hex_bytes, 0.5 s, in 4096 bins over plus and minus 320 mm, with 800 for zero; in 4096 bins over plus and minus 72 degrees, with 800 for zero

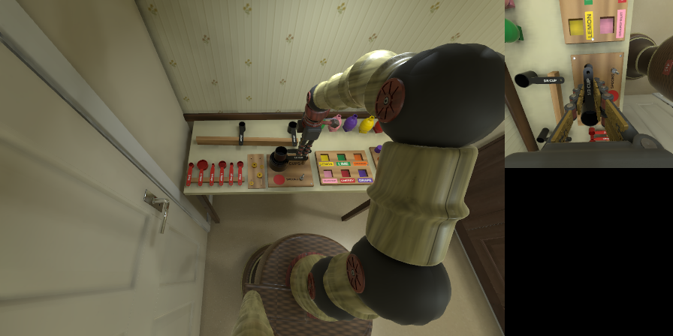R 208 725 467, 0 100 -1, 1 -1 -100, 19. Camera 866, 0 89 46, 100 0 0

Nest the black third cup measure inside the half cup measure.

8017FF8DA800800800EB5
